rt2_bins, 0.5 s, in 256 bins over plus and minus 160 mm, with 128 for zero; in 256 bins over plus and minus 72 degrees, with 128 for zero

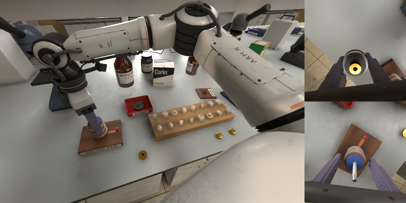R 472 -7 100, 0 0 -100, -100 -7 0, 76. L 508 251 202, 0 0 -100, 67 -74 0, 56. Base. Head -32 43. Camera 141 -44 452, 62 -39 -68, -53 -85 0

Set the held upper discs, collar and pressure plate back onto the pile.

0 128 128 198 128 128 128 104 127 120 129 128 128 128 164 128 128 128 128 128
